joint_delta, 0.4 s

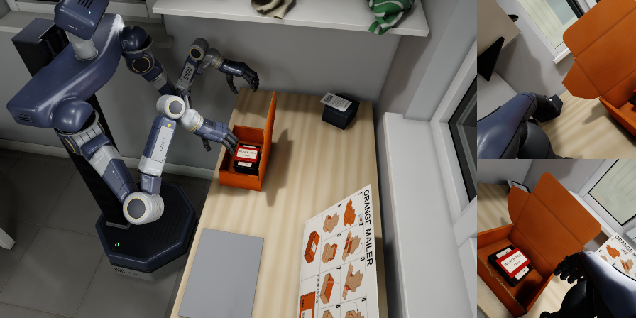R joints 29 74 -55 113 50 -103 46, 474 -79 1002, 8 2 -100, 96 26 9, 61, tips 15 9 125, 21 85 126, 4 85 125, -13 87 121, -28 88 109. L joints 35 30 -15 127 27 -93 -5, 486 263 976, 42 -4 -91, -90 8 -42, 72, tips 15 -3 124, 21 -91 125, 4 -91 126, -13 -91 121, -27 -89 109. Torso joints 487. Base. Camera 723 -834 1872, -15 63 -76, 97 22 -1

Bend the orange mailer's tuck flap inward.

R455580521416489514498498t501504500i500498500m500497500r500496500l500497500 L474552530431533490590493t501492500i500506500m500503500r500504500l499500500 T499 B500500500
